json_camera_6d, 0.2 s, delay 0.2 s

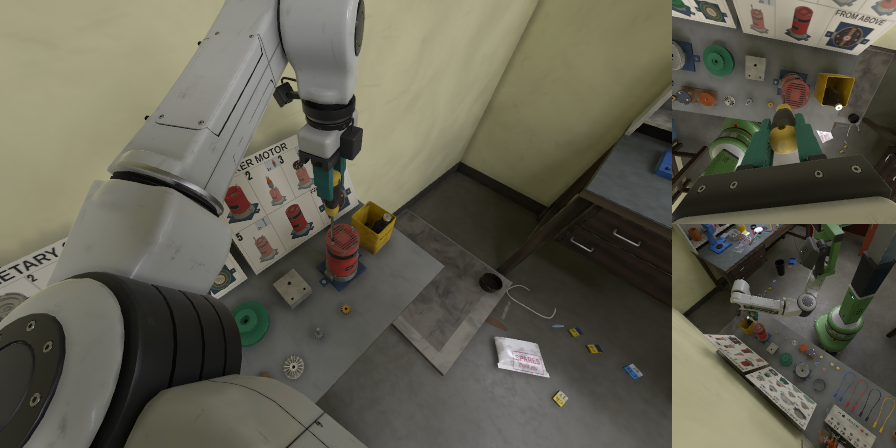R -9 -69 429, 0 61 79, 47 -70 54, 31. Base. Head -6 52. Camera 650, 0 -62 -79
{"arm": {"position": [-0.009, -0.069, 0.429], "rotation": [-0.883, -0.370, 0.289, 0.469, -0.697, 0.542], "gripper": 0.031}, "base": [0.000, 0.000, 0.000], "head": [-0.104, 0.908]}

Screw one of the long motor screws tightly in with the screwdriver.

{"arm": {"position": [-0.010, -0.067, 0.428], "rotation": [-0.896, 0.350, -0.273, -0.443, -0.708, 0.550], "gripper": 0.021}, "base": [0.000, 0.000, 0.000], "head": [-0.104, 0.908]}
